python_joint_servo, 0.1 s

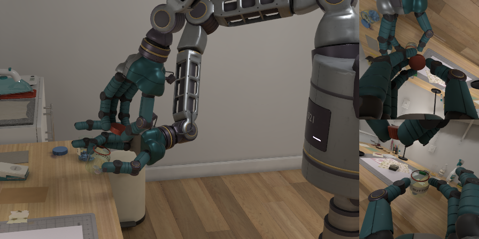R joints 35 86 18 93 121 64 -136, 855 -50 138, 87 49 -1, 46 -82 33, 57, tips 0 -43 231, 37 124 232, 0 42 234, -37 124 232. L joints -22 50 -14 100 153 -14 155, 799 5 256, 36 -11 -92, -42 87 -27, 48, tips 0 33 231, 37 -18 230, 0 -43 236, -37 -20 231. Torso joints 217. Camera 969 1413 796, -22 -91 -34, -97 23 2
right.servo_j([0.617, 1.508, 0.320, 1.622, 2.105, 1.114, -2.370])
right.gripper.move(0.057)
right.move_thumb(0.000, -0.043, 0.231)
right.move_index(0.037, 0.124, 0.232)
right.move_middle(0.000, 0.042, 0.234)
right.move_ring(-0.037, 0.124, 0.232)
left.servo_j([-0.388, 0.874, -0.249, 1.754, 2.663, -0.237, 2.698])
left.gripper.move(0.048)
left.move_thumb(0.000, 0.033, 0.231)
left.move_index(0.037, -0.018, 0.230)
left.move_middle(0.000, -0.043, 0.236)
left.move_ring(-0.037, -0.020, 0.231)
torso.move(0.217)

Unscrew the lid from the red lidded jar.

right.servo_j([0.610, 1.487, 0.326, 1.622, 2.147, 1.026, -2.290])
right.gripper.move(0.042)
right.move_thumb(0.000, -0.017, 0.223)
right.move_index(0.037, 0.125, 0.232)
right.move_middle(0.000, -0.001, 0.218)
right.move_ring(-0.037, 0.125, 0.232)
left.servo_j([-0.354, 0.803, -0.259, 1.849, 2.649, -0.207, 2.682])
left.gripper.move(0.033)
left.move_thumb(0.000, 0.012, 0.224)
left.move_index(0.037, -0.017, 0.230)
left.move_middle(0.000, -0.012, 0.227)
left.move_ring(-0.037, -0.017, 0.230)
